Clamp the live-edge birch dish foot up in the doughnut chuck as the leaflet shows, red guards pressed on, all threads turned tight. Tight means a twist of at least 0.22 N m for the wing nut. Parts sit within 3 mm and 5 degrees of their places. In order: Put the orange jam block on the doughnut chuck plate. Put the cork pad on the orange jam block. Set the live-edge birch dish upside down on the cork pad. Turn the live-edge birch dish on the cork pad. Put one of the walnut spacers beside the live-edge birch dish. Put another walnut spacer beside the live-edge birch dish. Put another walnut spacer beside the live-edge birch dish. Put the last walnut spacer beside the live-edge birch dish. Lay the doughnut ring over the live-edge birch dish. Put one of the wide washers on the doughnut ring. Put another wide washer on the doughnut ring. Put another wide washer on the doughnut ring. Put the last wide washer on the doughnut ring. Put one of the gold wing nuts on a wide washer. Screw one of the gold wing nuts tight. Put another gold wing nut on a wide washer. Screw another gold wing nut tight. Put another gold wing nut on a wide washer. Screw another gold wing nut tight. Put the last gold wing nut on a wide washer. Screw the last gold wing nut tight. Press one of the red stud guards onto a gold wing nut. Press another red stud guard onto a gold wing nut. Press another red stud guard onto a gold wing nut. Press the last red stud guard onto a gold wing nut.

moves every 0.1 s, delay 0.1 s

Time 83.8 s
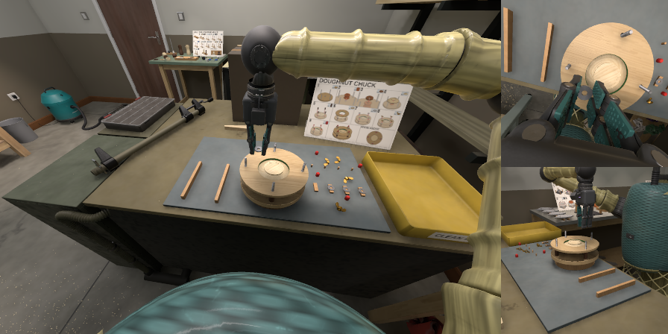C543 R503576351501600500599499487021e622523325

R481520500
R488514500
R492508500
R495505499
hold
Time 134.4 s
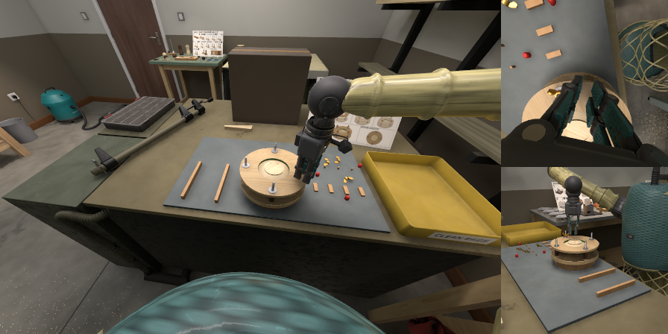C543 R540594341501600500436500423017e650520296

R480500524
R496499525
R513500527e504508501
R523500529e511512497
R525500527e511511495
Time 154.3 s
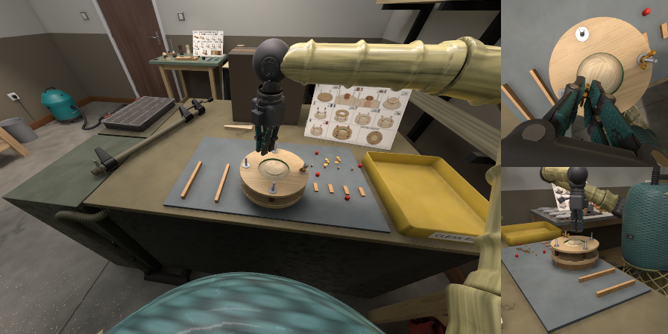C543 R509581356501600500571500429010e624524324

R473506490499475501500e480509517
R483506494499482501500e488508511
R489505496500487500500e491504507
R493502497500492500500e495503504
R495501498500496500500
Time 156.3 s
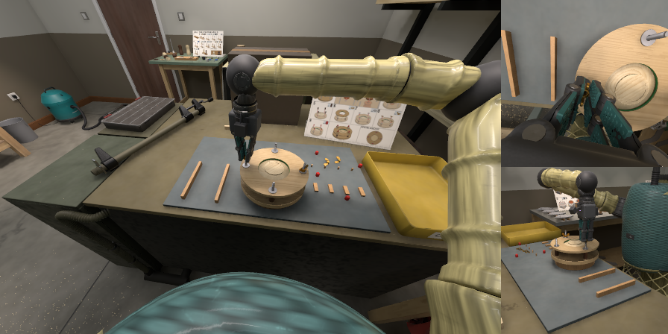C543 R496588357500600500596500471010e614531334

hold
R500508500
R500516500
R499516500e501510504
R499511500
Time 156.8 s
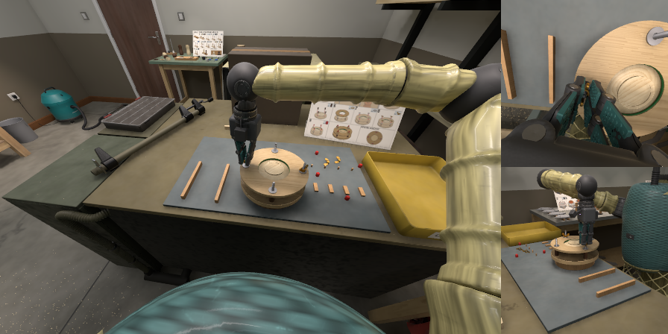C543 R496592357500600500596500470010e614532334

R500506500
R500502500501504500500
R500501500500523500500e500492497
R500502500500543500500e499486495
R500502500500552500500
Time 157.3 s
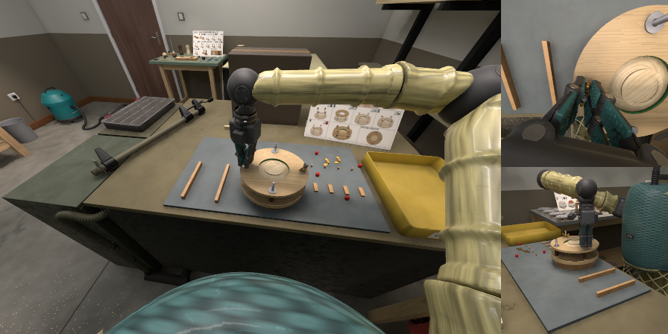C543 R496594357500600500586500449010e614533335

R500502500500553500500e497480492
R500502500500554500500
R500502500499554500500e496479492
R500502500499554500500e495480492
R500501500500554500500e494479491
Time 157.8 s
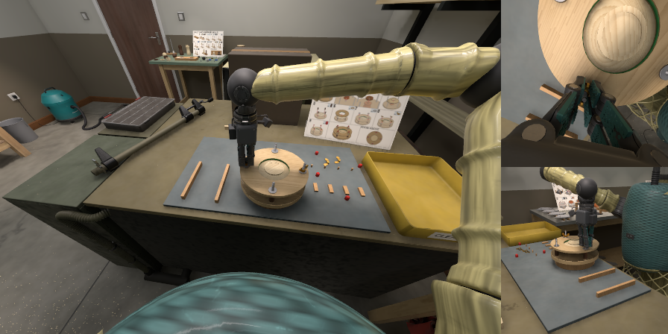C543 R496594357500600500503500400010e612522330

R500501500500548500500
R500501500500527500500
R500501500500509500510
R500501500500501500507
hold
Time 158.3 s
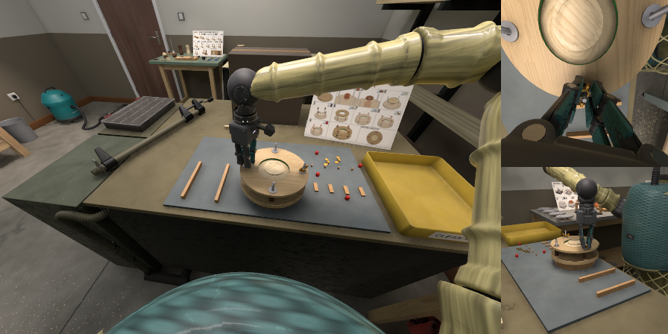C543 R496595357500600500451500413021e610513326

hold
hold
hold
R512497494e513502494
R523494488e524501487
R522494483e522498485
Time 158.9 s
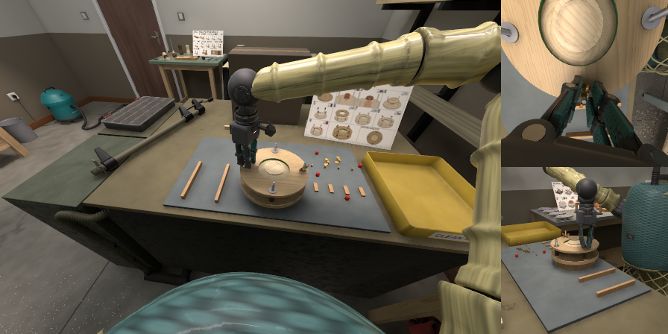C543 R498594356500600500451500413018e612514325

R511496480e513496489
R492499478e497494498
R477499480e482492506
R470500494e472494513
R468500511e469498516
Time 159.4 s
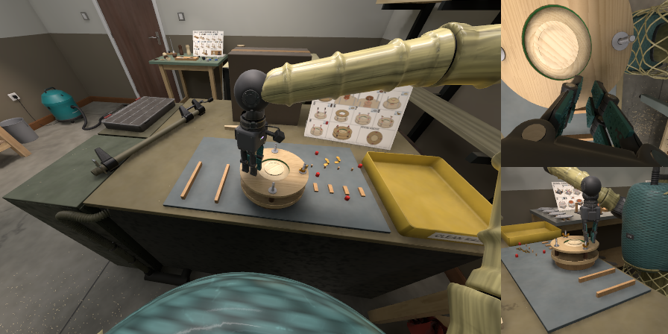C543 R499592346500600501451501413018e615511322

R468500519e468500517
R470500519e471502516
R482500521e481504511
R495501526e493506507
R510501531e505508503
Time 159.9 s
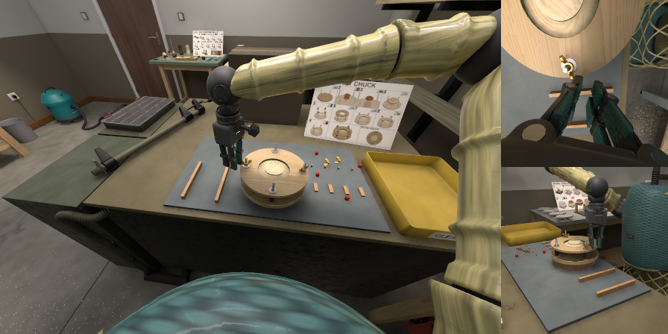C543 R485592354501600500451500413017e600511330

R518500532e512509500
R522500526e516509498
R523500517e518506495
R527500501e523502490
R530500486e529500484
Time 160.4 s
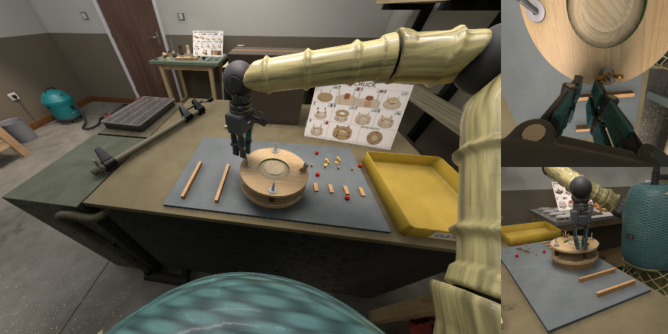C543 R493593369500600500451500413018e606515330

R532500480e531500482
R529500481e528500482
R515500478e517498487
R500500473e505495493
R488499468e495491498
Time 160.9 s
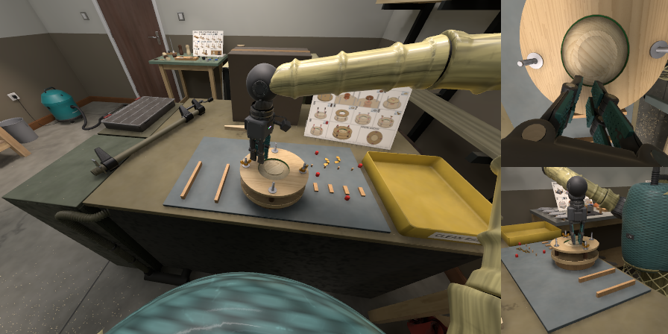C543 R507593359499600501451500413017e620515321

R481500468e488490502
R477500475e482491506
R475500486e479493509
R472500501e474497513
R469500515e471500516
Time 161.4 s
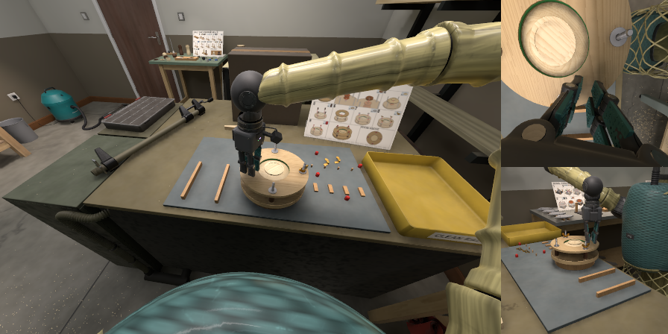C543 R498593346500600501451501413018e613511323

R468500520e469502517
R472500519e472502515
R487500522e485505510
R502500528e499507505
R514500532e508509502
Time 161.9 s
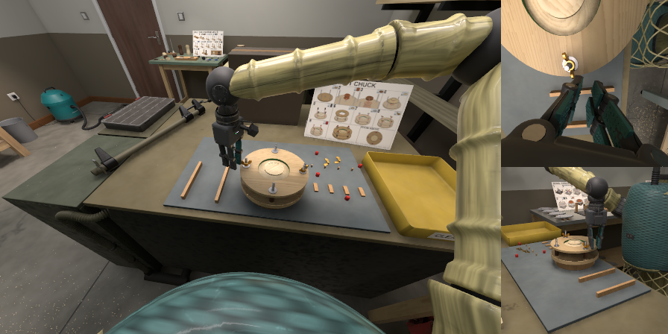C543 R484593355501600500451500413017e600511331

R519500532e513509500
R522500522e516507496
R525500511e520505493
R529500496e526502488
R531500483e530499483
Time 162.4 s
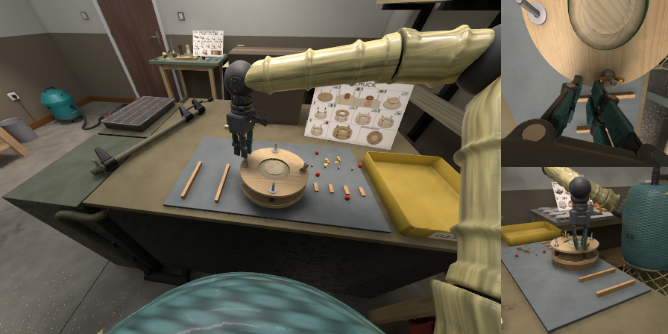C543 R494593368500600500451500413018e607516330

R530500479e530499481
R525500480e526500483
R511500476e514497489
R494500471e500493496
R483500468e491491500
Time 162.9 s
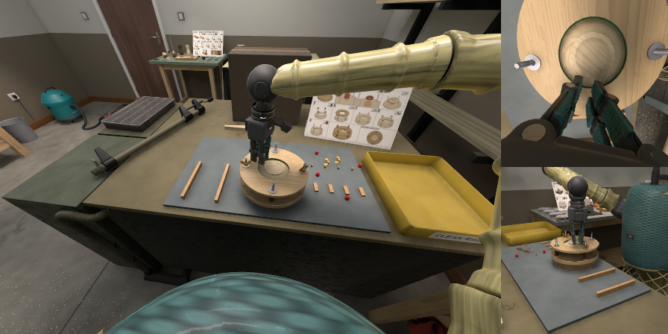C543 R507593358499600501451500413017e620515321

R480500469e487491502
R478499479e482492506
R474499492e477494511
R470500507e472497515
R468501517e470501517
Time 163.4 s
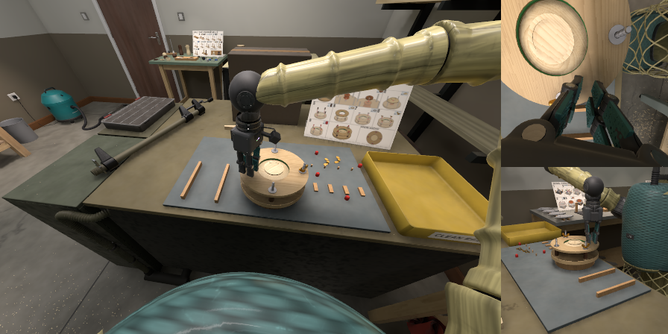C543 R497593346500600501451501413018e612510323

R470501521e471503516
R476500521e476503513
R492499524e490505508
R508500529e505508503
R518500532e512509500
